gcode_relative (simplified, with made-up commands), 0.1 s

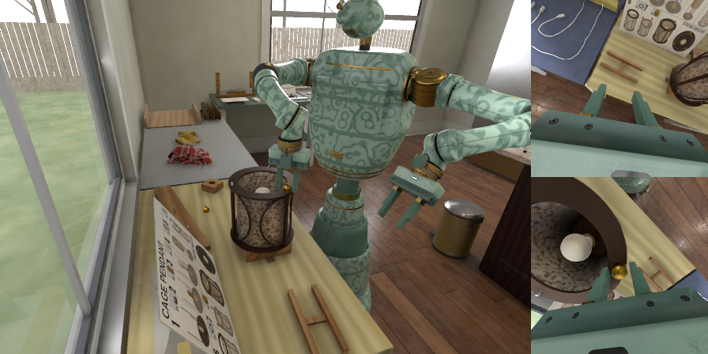R 512 38 271, 0 0 -100, -38 92 0, 35. L 484 337 283, 59 -22 -78, -35 -94 0, 47. Base. Camera 1152 499 698, -68 -58 -45, -66 75 2

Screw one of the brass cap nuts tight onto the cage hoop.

T1 G91 G1 X0.0 Y0.0 Z0.0 A0.0 B0.0 C0.2 S0.0
